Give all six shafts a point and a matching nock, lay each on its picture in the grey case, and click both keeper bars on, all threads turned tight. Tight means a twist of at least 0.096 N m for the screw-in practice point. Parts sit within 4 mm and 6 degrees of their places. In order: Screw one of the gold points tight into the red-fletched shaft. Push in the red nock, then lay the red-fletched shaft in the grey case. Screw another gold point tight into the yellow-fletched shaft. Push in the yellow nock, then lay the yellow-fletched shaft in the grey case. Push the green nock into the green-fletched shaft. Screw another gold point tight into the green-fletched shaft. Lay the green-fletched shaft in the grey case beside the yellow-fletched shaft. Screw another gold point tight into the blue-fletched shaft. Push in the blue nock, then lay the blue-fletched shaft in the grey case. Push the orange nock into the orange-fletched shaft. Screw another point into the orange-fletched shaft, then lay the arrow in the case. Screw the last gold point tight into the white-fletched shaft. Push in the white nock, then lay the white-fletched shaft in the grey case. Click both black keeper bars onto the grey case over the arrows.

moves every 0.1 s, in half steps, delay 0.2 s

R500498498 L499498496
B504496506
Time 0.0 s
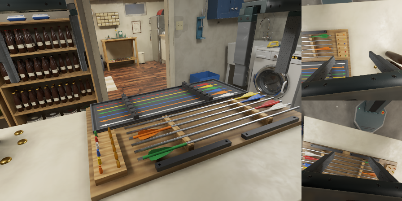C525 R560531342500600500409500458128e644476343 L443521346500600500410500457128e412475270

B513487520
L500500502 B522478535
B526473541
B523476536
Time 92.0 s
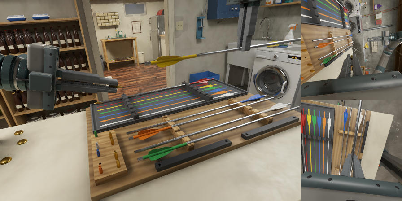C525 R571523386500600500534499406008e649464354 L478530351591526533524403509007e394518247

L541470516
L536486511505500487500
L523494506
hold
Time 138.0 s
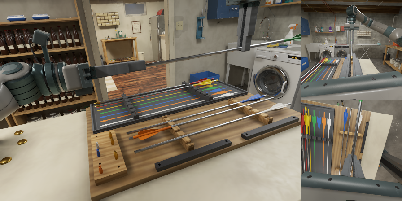C525 R571523387501600499534499406008e649464355 L495522359594500534534491406007e403540257

hold
hold
L499498496453500482511
L499498496405500466500e484450500
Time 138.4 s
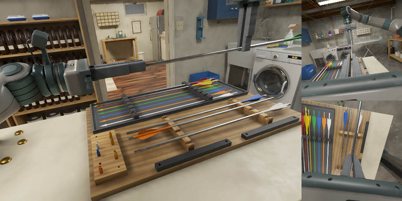C525 R571523387501600499534499406008e649464355 L495522359594500535535502406007e404543258

L499496496370500452500
L500496498358500449500
R499498496500500502500 L499498498354500448500e482424500
L499498498354500448500
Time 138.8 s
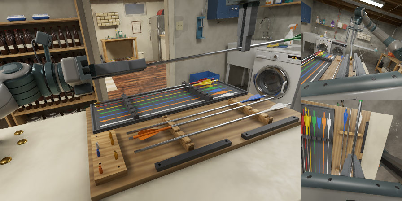C525 R571523387501600500534499406008e649464355 L495522358594500534530450419018e402537257

L499498498354500448500
L499500498354498448500
L499498498352498447500
L499498496352500447500e497426505
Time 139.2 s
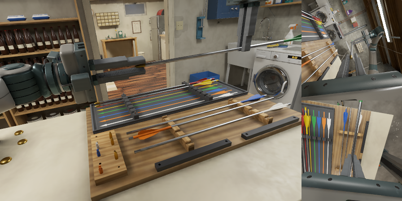C525 R571523387501600499534499406008e649464355 L495522359594500534505401486018e399525257

L499498496352500447500
L500498498354500448500
L500498498354500448500
L500498498354500448500e511424515
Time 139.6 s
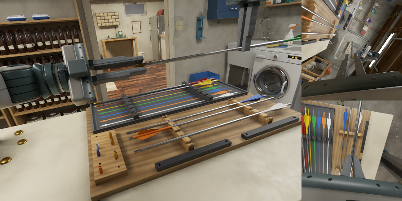C525 R571523387501600499534499406008e649464355 L495522359594500534477427564018e398513257

L499498496354500448500
L499498496354500448500
L499498496354500448500
L500498498354500448500e525426523
